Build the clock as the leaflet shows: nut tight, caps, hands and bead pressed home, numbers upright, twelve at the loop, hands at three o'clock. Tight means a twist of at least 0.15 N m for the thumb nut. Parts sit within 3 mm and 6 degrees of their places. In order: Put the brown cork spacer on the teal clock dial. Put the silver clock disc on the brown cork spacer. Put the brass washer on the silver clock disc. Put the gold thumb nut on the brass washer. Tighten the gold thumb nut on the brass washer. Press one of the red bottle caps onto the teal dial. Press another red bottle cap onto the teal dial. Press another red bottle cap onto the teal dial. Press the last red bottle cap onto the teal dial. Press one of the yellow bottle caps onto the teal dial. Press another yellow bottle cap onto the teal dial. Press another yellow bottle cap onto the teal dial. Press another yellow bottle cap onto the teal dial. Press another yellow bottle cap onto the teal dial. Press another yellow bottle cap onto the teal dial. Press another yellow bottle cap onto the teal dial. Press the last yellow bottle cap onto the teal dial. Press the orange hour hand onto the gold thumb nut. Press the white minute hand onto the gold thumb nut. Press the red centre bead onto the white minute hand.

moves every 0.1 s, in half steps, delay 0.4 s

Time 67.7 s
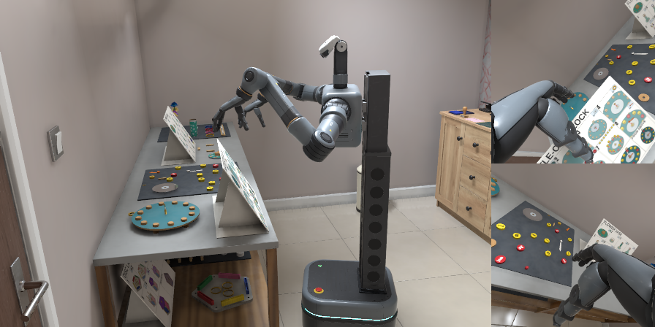C519 R501630803501600500401501516096t517487622i529606624m506607625r482607621e572602873 L482603677500600500599500483096t517513622i529394623m506393625r482393621e561613631

hold
E508499
E530498
E561495
E594493
E622490
E641489
E649488
E645489
E630490
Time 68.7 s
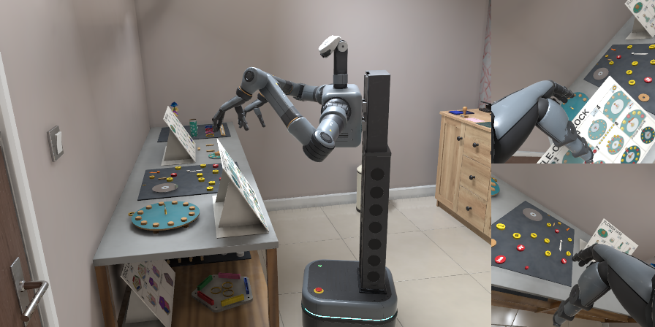C519 R501630803501600500401501516096t517487622i529606624m506607625r482607621e572602873 L482603677500600500599500483096t517513622i529394623m506393625r482393621e561613631

E604492
E571494
hold
hold
hold
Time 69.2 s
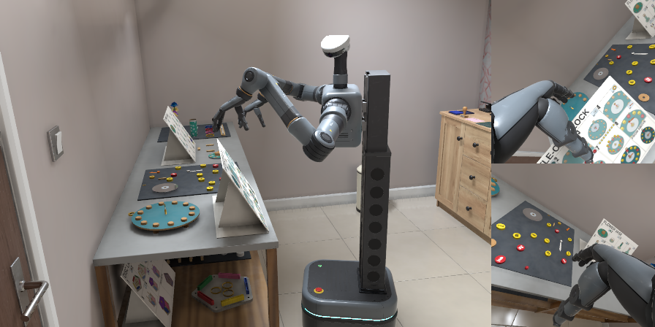C519 R501630803501600500401501516096t517487622i529606624m506607625r482607621e572602873 L482603677500600500599500483096t517513622i529394623m506393625r482393621e561613631

hold
hold
hold
hold
R500496500 L500496500
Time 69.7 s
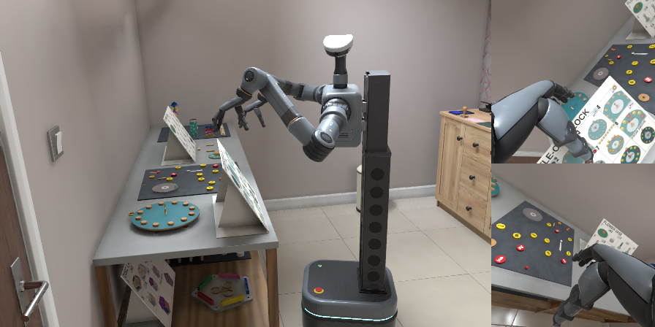C519 R501630803501600500401501516096t517487622i529606624m506607625r482607621e572602873 L482603677500600500599500483096t517513622i529394623m506393625r482393621e561613631

R500486500e500486500 L500486500e500486500
R500470500e500468500 L500470500e500470500
R500454500e500458500 L500454500e500456500
R502446499e497454499 L503446501e497450499
R502454499e500458500 L503454501e498456501
R500460500e500460500 L500460500e500460500
R500462500e500460500 L498460501e500460500
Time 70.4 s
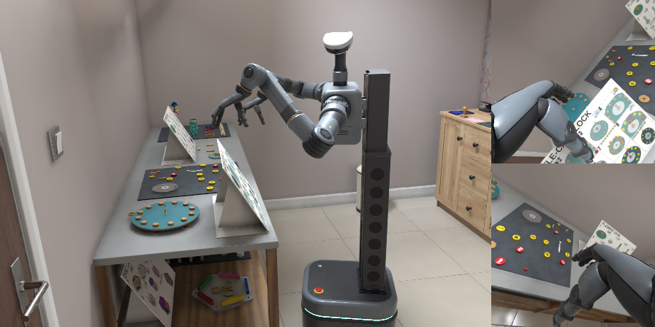C519 R501624803501600500401501516096t517487622i529606624m506607625r482607621e572596873 L482597677500600500599500483096t517513622i529394623m506393625r482393621e561607631

R500458500e500460500 L500458500e500460500
R501458502e500458500 L500458500e500458500
R500460500e500460500 L500460500e500462500
R500464500e500462500 L500464500e500464500
R500470500e503466501 L500470500e503468501
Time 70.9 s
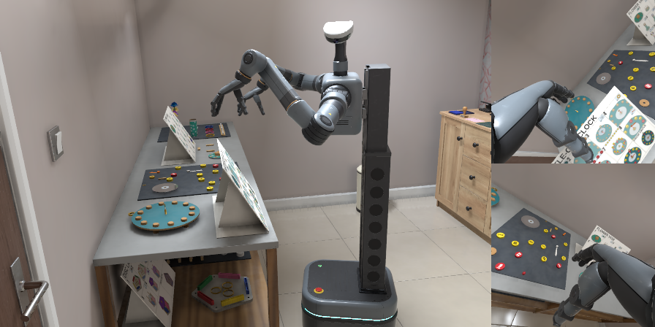C519 R501612803501600500401501516096t517487622i529606624m506607625r482607621e571585873 L482585677500600500599500483096t517513622i529394623m506393625r482393621e561596631

R500484500e503476501 L500484500e504480500
hold
hold
hold
L500498500
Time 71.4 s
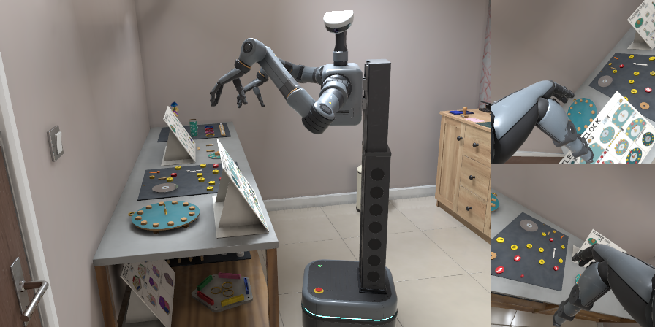C519 R501603803501600500401501516096t517487622i529606624m506607625r482607621e571576873 L482576677500600500599500483096t517513622i529394623m506393625r482393621e561588631

hold
R502498499
R504502494495500498500
R508506483487500495500
R513508472477500493500
R519510460470502492500
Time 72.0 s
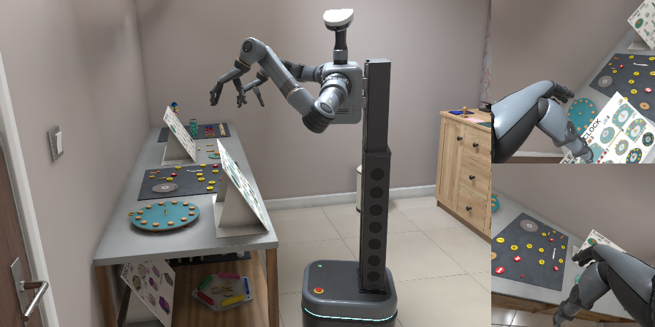C519 R501603803501600500401501516096t517487622i529606623m506607625r482607621e572575873 L482576677500600500599500483096t517513622i529394623m506393625r482393621e561587631

R525510449461504487500
R528504441453506484500e509526500
R533496437444508479500e517528503
R537486432436512475500e521538502
R539472431427516470500e527546501
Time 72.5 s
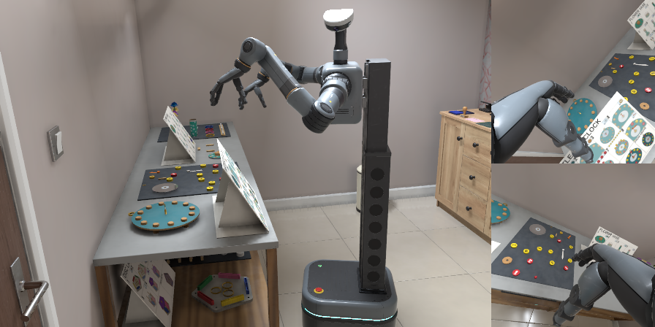C519 R505605795506598481402510516096t517487622i529606623m506607625r482607621e573580873 L482576677500600500599500483096t517513622i529394623m506393625r482393621e561587631

R536456435420520464500e530548499
R530440445414524456500e534550498
R519424460409528450500e540552497
R504408485404532440500e547554496
R489400514398536432500e554556493
